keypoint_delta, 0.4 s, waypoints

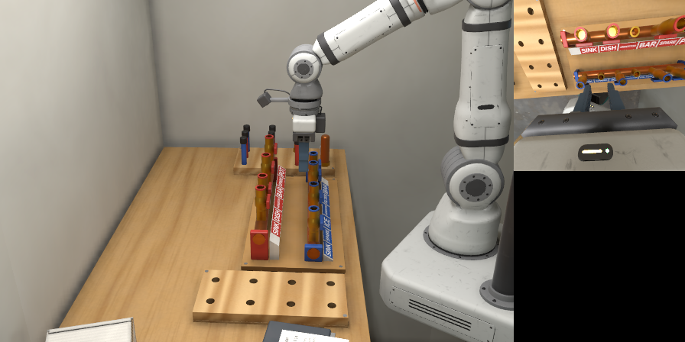R 92 535 1149, 0 100 0, 8 0 100, 30. Base. Camera 749, -1 43 90, 100 2 0

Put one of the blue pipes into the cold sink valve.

R449511639500501502500500502 B500500500
